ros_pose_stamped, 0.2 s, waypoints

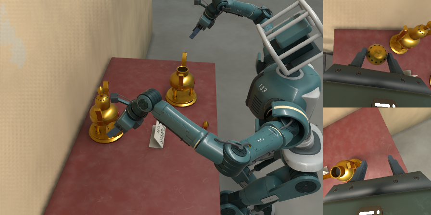R 452 -365 259, 54 -6 -84, -9 -100 1, 60. L 621 362 238, 63 -9 -77, -14 -99 0, 59. Base. Camera 279 1133 1021, 17 -75 -64, -98 -22 0
right_pose: {position: {x: 0.4522, y: -0.3653, z: 0.2590}, orientation: {x: 0.958, y: -0.043, z: 0.285, w: 0.018}}
right_gripper: {position: 0.0602}
left_pose: {position: {x: 0.6207, y: 0.3620, z: 0.2383}, orientation: {x: 0.938, y: -0.065, z: 0.340, w: 0.023}}
left_gripper: {position: 0.0592}
base: {forward: 0.0000, left: 0.0000, turn_left: 0.000}

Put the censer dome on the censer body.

right_pose: {position: {x: 0.4520, y: -0.3659, z: 0.2591}, orientation: {x: 0.957, y: -0.043, z: 0.285, w: 0.018}}
left_pose: {position: {x: 0.5838, y: 0.2329, z: 0.2979}, orientation: {x: 0.926, y: -0.162, z: 0.336, w: 0.061}}
left_gripper: {position: 0.0492}
base: {forward: 0.0000, left: -0.0002, turn_left: 0.000}
